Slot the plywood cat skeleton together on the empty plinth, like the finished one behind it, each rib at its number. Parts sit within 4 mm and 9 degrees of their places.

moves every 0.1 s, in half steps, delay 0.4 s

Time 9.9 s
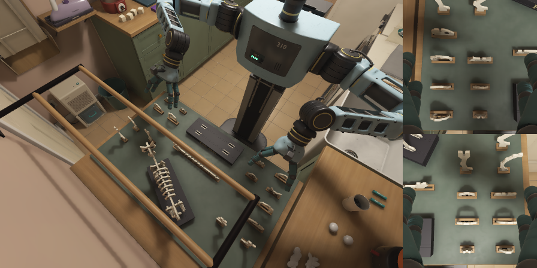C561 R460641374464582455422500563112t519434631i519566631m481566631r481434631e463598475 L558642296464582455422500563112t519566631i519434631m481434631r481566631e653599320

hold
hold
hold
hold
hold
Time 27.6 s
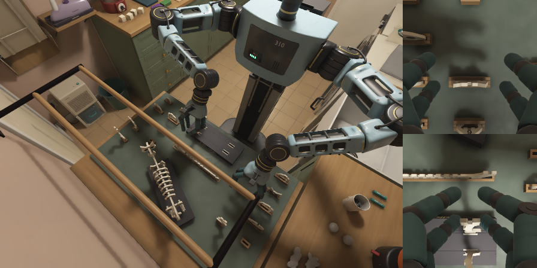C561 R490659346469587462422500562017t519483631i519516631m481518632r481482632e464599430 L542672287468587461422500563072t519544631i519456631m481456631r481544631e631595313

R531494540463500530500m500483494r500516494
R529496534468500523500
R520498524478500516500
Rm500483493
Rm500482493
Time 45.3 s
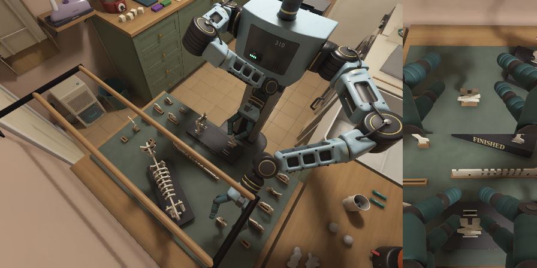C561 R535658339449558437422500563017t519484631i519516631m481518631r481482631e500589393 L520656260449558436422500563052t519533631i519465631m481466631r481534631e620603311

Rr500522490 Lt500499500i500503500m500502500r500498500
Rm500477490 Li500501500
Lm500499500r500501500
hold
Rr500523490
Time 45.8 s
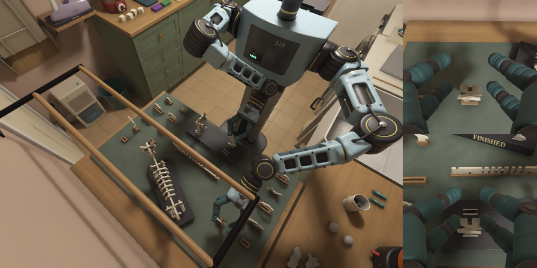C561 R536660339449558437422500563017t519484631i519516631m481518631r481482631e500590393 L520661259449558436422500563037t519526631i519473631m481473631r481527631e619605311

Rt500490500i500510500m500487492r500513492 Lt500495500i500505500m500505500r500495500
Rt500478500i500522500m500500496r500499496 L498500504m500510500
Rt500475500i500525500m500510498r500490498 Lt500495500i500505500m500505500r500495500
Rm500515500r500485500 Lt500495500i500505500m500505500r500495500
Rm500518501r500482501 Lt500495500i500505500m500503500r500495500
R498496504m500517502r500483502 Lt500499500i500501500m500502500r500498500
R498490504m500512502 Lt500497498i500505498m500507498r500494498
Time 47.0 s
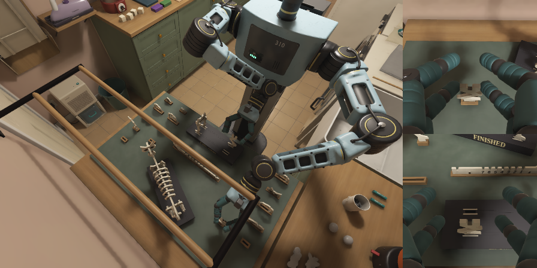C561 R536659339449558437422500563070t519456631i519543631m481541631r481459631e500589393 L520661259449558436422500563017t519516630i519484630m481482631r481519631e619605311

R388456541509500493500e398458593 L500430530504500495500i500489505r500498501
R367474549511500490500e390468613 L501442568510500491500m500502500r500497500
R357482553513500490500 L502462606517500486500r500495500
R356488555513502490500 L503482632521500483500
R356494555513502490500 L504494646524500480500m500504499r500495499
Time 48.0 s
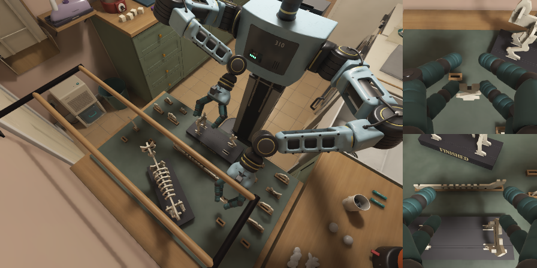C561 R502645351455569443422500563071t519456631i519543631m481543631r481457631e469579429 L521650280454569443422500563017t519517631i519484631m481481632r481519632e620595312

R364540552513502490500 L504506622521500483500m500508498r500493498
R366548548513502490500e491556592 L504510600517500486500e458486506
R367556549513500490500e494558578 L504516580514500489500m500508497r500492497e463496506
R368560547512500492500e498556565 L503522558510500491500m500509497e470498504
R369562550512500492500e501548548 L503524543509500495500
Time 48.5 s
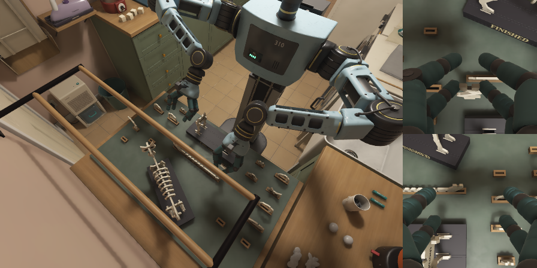C561 R474650361460577450422500563071t519456631i519543631m481543631r481457631e462586455 L521651308464582455422500563017t519517631i519484631m481481632r481518632e613593312

R372562549512500492500e501542538 L502526525m500509497
R382562545511502494500e500530520 L503524512r500491497
R403562536509502495500 Lm500510496
R432558527506500496500 L504508502
R461550516 Lm500510496r500490496
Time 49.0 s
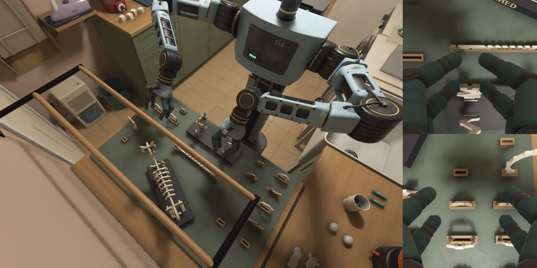C561 R449661370466583457422501562071t519456631i519543631m481543631r481457631e462596468 L521654321469587461422500563017t519517631i519484631m481482632r481518632e608592313

R483536508 Lm500510496
R497522503 Lm500511496r500489496
hold
hold
Lr500488496
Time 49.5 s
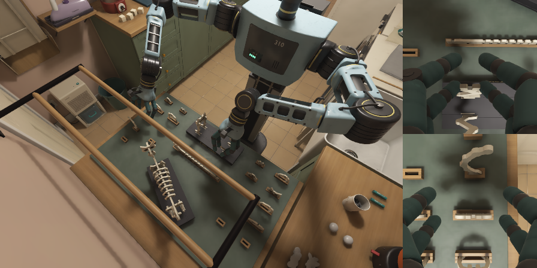C561 R433673376469587461422501563071t519456631i519543631m481543631r481457631e462599469 L522657322469587462422500563017t519517631i519484631m481482631r481518631e607593313

Lm500512496
hold
Lr500487496
hold
R507498499 L504500500m500513496
L505500498r500486496
hold
Lr500486495
Lm500514495r500486495
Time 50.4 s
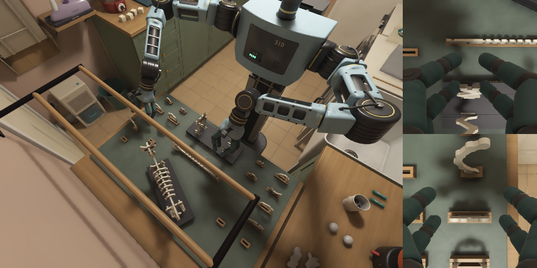C561 R432675376469587461422500563071t519456631i519543631m481543631r481457631e461600469 L522657322469587462422500563017t519517631i519484631m481482631r481518631e607593313

Lm500515495
Lr500485495
hold
L503502499503500499500m500516495r500485494
L502504496503500497500
L499506493506500496500
L499506493503500497500m500516494r500484494
L499506493m500517494
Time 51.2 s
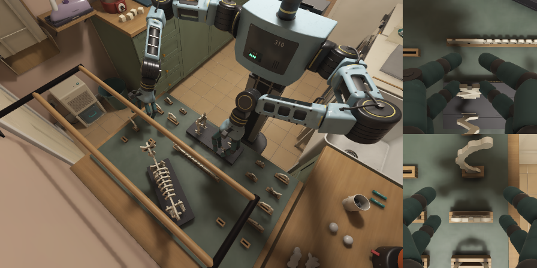C561 R433675376469587461422500563071t519456631i519543631m481543631r481457631e461600468 L522657322469587462422500563017t519517631i519484631m481482631r481518632e608593313

L500504496499500502500
L505500504493500506500m500517493
L512496512484500513500m500518493r500484493
L519494521477500518500
L524492526471500522500r500483493
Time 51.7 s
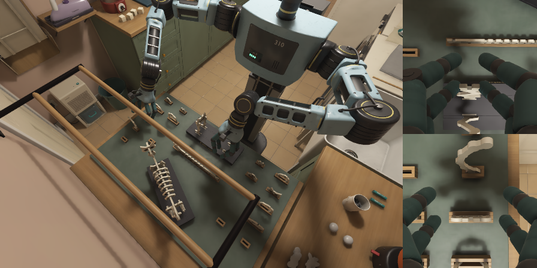C561 R433675376469587461422500563071t519456631i519543631m481543631r481457631e461600468 L521658321471589464422500563017t519517631i519484631m481482632r481518632e607594313

L528492532469500526500m500518492
L531492535466500529500
L532494538465500531500m500518492
L533498539463500530500m500518492r500482493
L525496533470500524500m500519492
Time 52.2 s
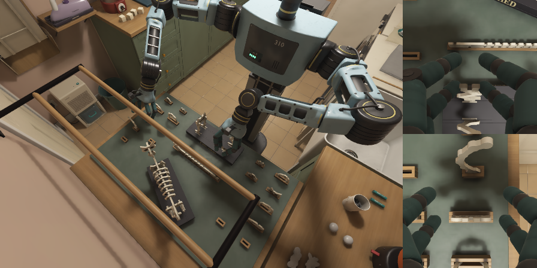C561 R433675376469587461422500563071t519456631i519543631m481543631r481457631e461600469 L524657324462579452422500563017t519517631i519484631m481482632r481518631e609594313

hold
Lr500481493
L505498504497500503500
hold
Lr500480492
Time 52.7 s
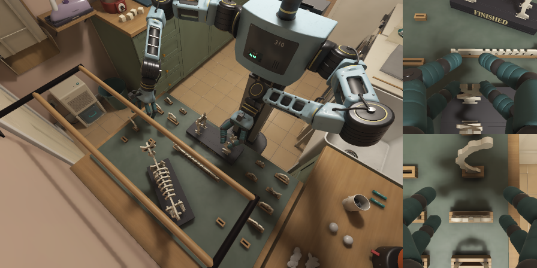C561 R433675376469587461422500563071t519456631i519543631m481543631r481457631e461600468 L529656330450560438422500563017t519517631i519484631m481483631r481518631e606596313

Lm500520492
R502510501 L503504499
R501526503 L504508502
R501538503 L504512502r500479492
R502540501e497518488 L504514502
R504530502e498516490 L504516502
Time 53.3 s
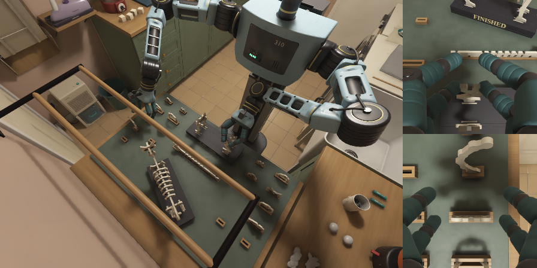C561 R433675376469587461422500563071t519456631i519543631m481543631r481457631e461600468 L529656330449558437422500563017t519517631i519484631m481483631r481518631e606597313

R504516502500502500500e498514495 L506516501m500521492r500479491
Lr500478491
R502500501 L504506500
hold
hold
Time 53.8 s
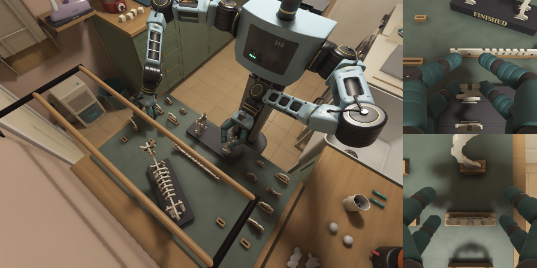C561 R433681376469587461422500563071t519456631i519543631m481543631r481457631e461602467 L529659330449558437422500563017t519517631i519484631m481483631r481518631e605598313

Lm500522491
Lr500478490
Rt500502500i500498500m500498500r500502500 Lt500502500i500497500m500520491r500480491
Ri500499500m500499500r500501500 Lt500514500i500485500m500507494r500492494
R504500502t500504500i500493500m500493500r500507500 Lt500518500i500481500m500500496r500500496
Rt500505500i500495500m500495500r500505500 Lm500497497r500503497
R502502501t500505500i500495500m500495500r500505500 Lt500507500m500494499r500506499
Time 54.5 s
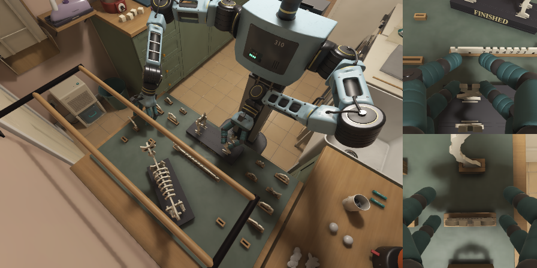C561 R432682376469587461423500563071t519456631i519543631m481543631r481457631e461603467 L529660330449558437422500563017t519517631i519484631m481482632r481518631e605599313

R502500501t500505500i500495500m500495500r500505500 L504498502m500492500r500508500
Rt500501500i500498500m500498500r500502500 L504496502m500488502r500512502
Rt500505499i500492499m500492499r500508499 L502484501m500489503r500511503
Rt500509499i500486498m500485498r500515498 L502468501m500492502r500509502
R504490500t500510498i500484497m500482497r500518497 L502460496504494500500m500495501
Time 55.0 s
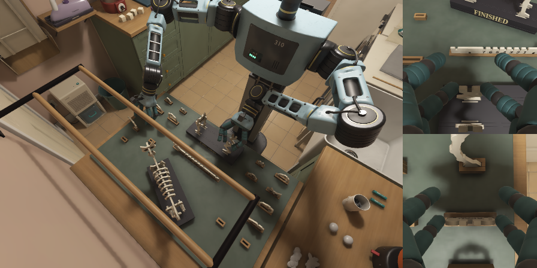C561 R432682376469587461423500563059t519463631i519537631m481538631r481462631e461603467 L529660330449558437422500563053t519535631i519465631m481478628r481522628e605599313

R504480500t500498501i500504501m500498500r500502500 L500462489511484500500
R505468498500498500500m500498500r500502500 L499472482519474502500
R507462494500496500500m500497500r500503500 L498482475524466504500e499494502
R514456489500494500500i500504500m500496500r500504500 L498490471527462503500
R521452483500490500500m500495500r500505500 L497494468529460504500
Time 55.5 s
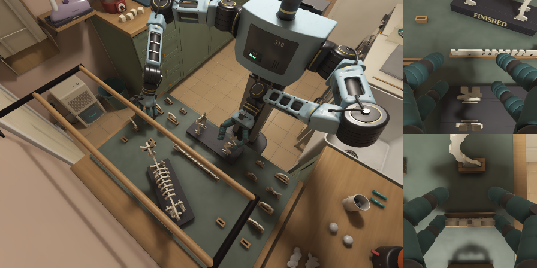C561 R432682376469587461423500563037t519472630i519525630m481535631r481465631e461603467 L529656330449558437422500562055t519535631i519465631m481466631r481534631e606597313

R534452471500484500500 L497496468529458504500
R547456457500476500500m500494500r500506500 L497498468529458504500
R562458444500470500500r500506499 L497498468529458504500
R569460436500464500500m500493499e495480456 L497498468531458505500
R573462432500462500500r500507499 L497500466531458505500
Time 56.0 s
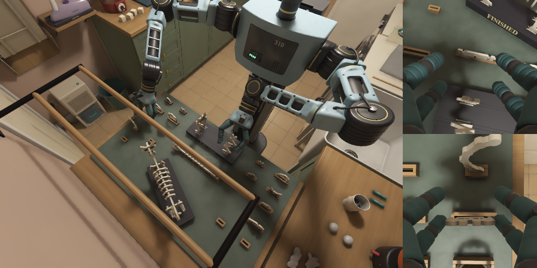C561 R434674374470587460420500560051t519466631i519533631m481536631r481464631e461601468 L528653325463569437410490542055t519535631i519465631m481465631r481535631e606596313

R574462430500462500500m500492499 L497504466531458505500
R577460429500462500500r500508499 L497506466530458502500
R577460429500460500500m500492499 L497508466529458504500
R581462430498460499500r500509499 L497510466529458504500
R582462433498460499500m500491499 L497514468531458505500
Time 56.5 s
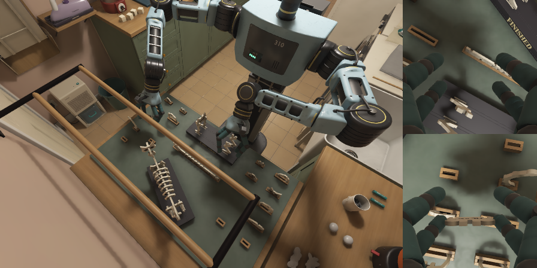C561 R446667363479587455410500543051t519466631i519533631m481536631r481464631e460598461 L528653319478580444402482512055t519535631i519465631m481465631r481535631e606598313

R584464436498460499500e506484441 L497516466531460505500
R587464440500458500500m500490499r500510499e508482442 L498520469531460505500
R589466445500458500500 L497522466529460504500
R591468450500458500500r500511499 L497526466529458504500
R595470456498456499500m500489498 L497528466529458504500
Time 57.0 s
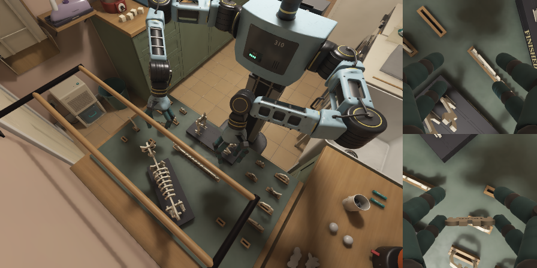C561 R460660349491587451402500518051t519466631i519533631m481536631r481464631e461595450 L527656312491590457404481480055t519535631i519465631m481465631r481535631e605601313

R600472461498456499500 L497528466529458504500
R603474469498456499500r500512498 L499530467529458504500
R607476475500456500500m500488498 L499528467529458504500
R611478481500456500500 L499528467529460504500
R615480487500454500500r500513498e517494451 L498526469527462503500
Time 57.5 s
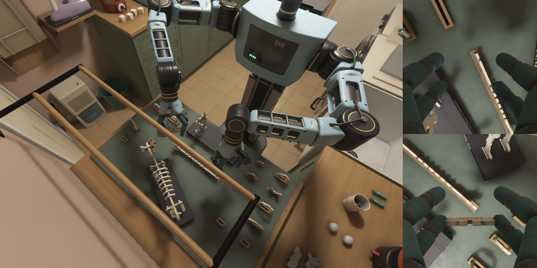C561 R478654339505587451401500490051t519466631i519533631m481535631r481464631e462593440 L526661306498597474414486452055t519535631i519465631m481465631r481535631e603605313

R617482492501454498500m500487498e519494452 L498522475523468503500
R620484495499454497500 L499516482518476504500
R619484497499454497500r500514498 L500510489510484502500
R617486501498456499500m500486498
R611488500500458500500 L501500498502496501500
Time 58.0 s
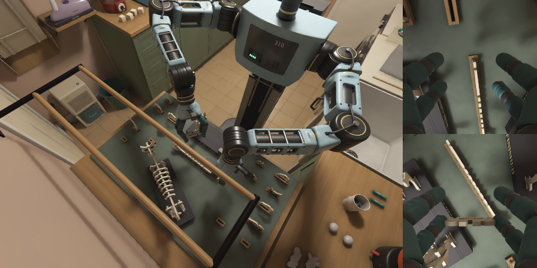C561 R499649334519587455408500461051t519466631i519533631m481535631r481465631e465591431 L526666300501600494430496428055t519535631i519465631m481465631r481535631e601609314

R604490502500462500500r500515498
R591494502500466500500m500485498
R578500501501472498500
R562508503501476498500
R548512501499482497500m500484498r500516498
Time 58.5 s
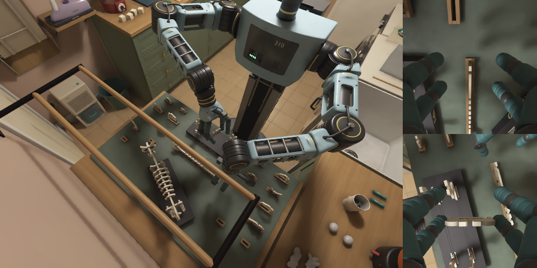C561 R519647333531587461421500438051t519466631i519533631m481535631r481465631e469591423 L525668298500600500437500422055t519535631i519465631m481465631r481535631e600610314

R531518503498488499500
R519522502
R509520504m500483497r500517497
R504512502500498500500
hold
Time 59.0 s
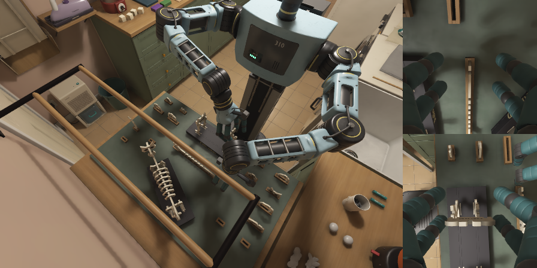C561 R535648333538587468435501424051t519466631i519533631m481535631r481465631e473593415 L525668297500600500437500422055t519535631i519465631m481465631r481535631e600610314

hold
Rm500482497r500518497
hold
hold
Rm500481497
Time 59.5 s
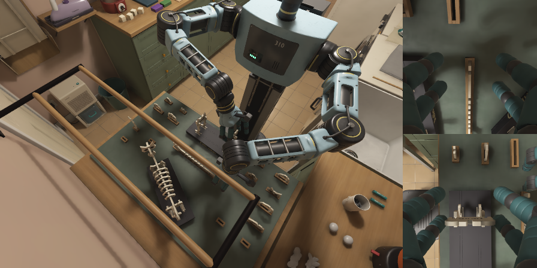C561 R536651333539587469437501422051t519466631i519533631m481535631r481465631e474595414 L525668297500600500437500422055t519535631i519465631m481465631r481535631e600610314

R500500504r500519496
R498500506 L500498504
Rm500481496
Rm500480496
Rr500520496
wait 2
R503504503m500479496
R502510505499502502500r500521496
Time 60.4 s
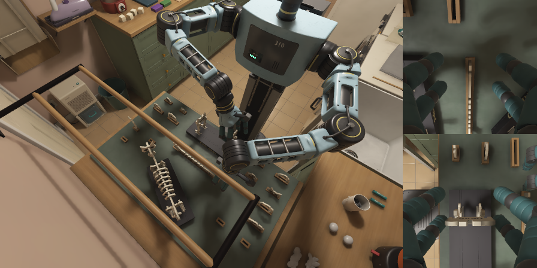C561 R536651334539587469437501422051t519466631i519533631m481535631r481465631e473595415 L525668298500600500437500422055t519535631i519465631m481465631r481535631e600610314

R502512505
R502512505m500478495r500521495
R500512504
R501514503
R501516503r500522495
R501518503m500477495e501504498
R501520503e501504498
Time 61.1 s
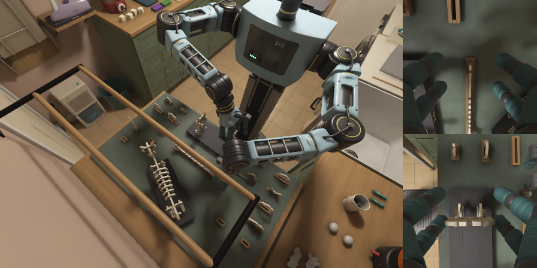C561 R536652334538587469436500423051t519466631i519533631m481535631r481465631e473595415 L525668298500600500437500422055t519535631i519465631m481465631r481535631e600610314

R501520503
R501520503
R501520503m500476495r500523495
hold
Rm500476494
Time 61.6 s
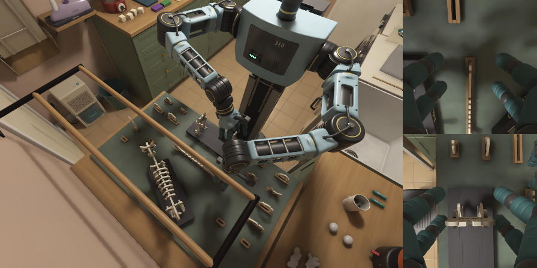C561 R536656334538587469436500423051t519466631i519533631m481535631r481465631e473596414 L525668298500600500437500422055t519535631i519465631m481465631r481535631e600610314

hold
hold
Rm500475494r500524494
hold
Rt500494500i500507500m500481496r500518496 Lt500494500i500506500m500506500r500494500
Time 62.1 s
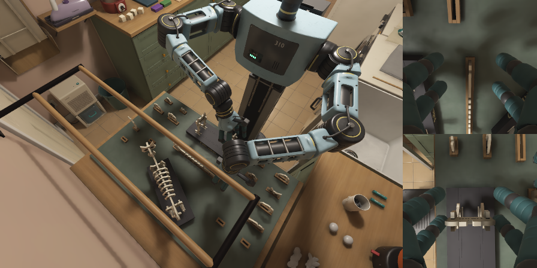C561 R536659334538587469436500423051t519466631i519533631m481535631r481465631e473597414 L525668298500600500437500422055t519535631i519465631m481465631r481535631e600610314

Rt500482499i500518500m500494500r500505500 Lt500488500i500512500m500512500r500488500
Rt500482499i500518500m500499501r500501501 Lt500488500i500512500m500512500r500488500
Rm500502502r500498502 Lt500495500i500505500m500505500r500495500
Rt500496500m500504501r500495501 Lt500495499i500507499m500507499r500493499
Rm500507501r500493501 Lt500496500i500505500m500505500r500496500
Rm500511499r500489499 Lt500496499i500506499m500506499r500495499
Rm500512498r500488498 Lt500499500i500502500m500502500r500498500
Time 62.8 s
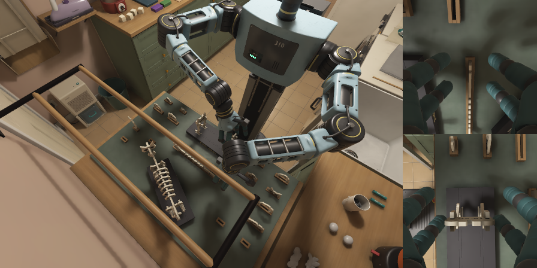C561 R536659334538587469436500423083t519450631i519549631m481536632r481463632e473597414 L525668298500600500437500422033t519524631i519475631m481475631r481525631e600610314

Rm500510498
Rm500506499
L500500504
L498500506
R499496502 L494500508
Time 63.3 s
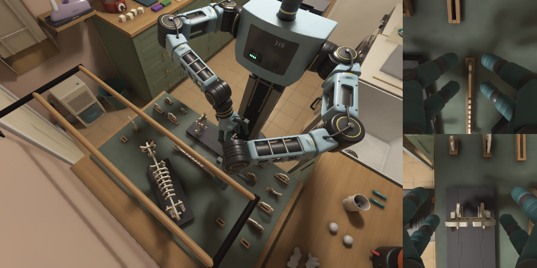C561 R536659334538587469436500423089t519448631i519552631m481548632r481451632e473597414 L525668298500600500437500422023t519520631i519480631m481480631r481520630e600610314

R499480502 L491502511
R497460503 L488502512
R486446511500508500500 L487502516
R469442521500516500500 L484502517
R443450536500530500500 L477504523
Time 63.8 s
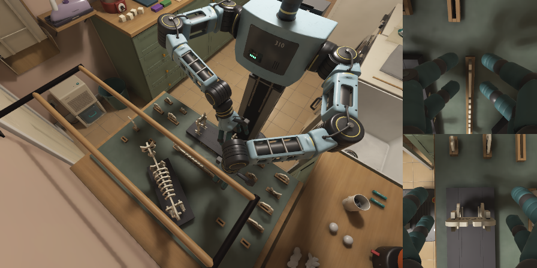C561 R536659334538587469436500423089t519448631i519552631m481552631r481448631e473597414 L524668298500600500437500422024t519520631i519480631m481480631r481520631e599610315

R418460547502542501500 L468508529
R401468557503550499500e460470592 L457510538
R393472560504552500500e464472598 L451512542
R390474561504554500500 L444514548
R393474560504554500500 L443516551
